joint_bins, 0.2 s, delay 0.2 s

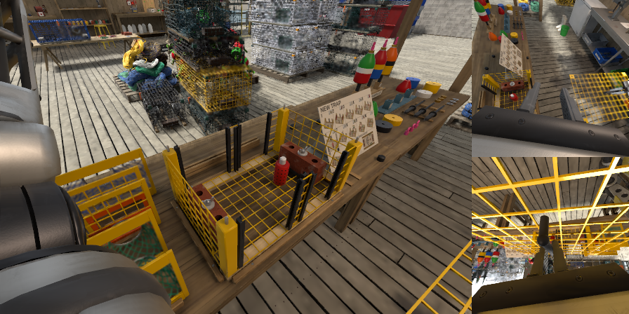R joints 105 109 -100 117 -55 68 107, 337 -362 1078, 37 62 -69, -92 34 -19, 11. L joints 153 49 -105 94 -59 71 14, 445 160 1423, 63 -44 -64, -59 -81 -3, 40. Torso joints 465. Base. Head 40 38. Camera 107 55 1351, 60 51 -62, 64 -77 0

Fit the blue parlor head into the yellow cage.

128 128 128 128 128 128 129 1 126 134 126 131 125 129 125 92 128 128 128 128 128 128
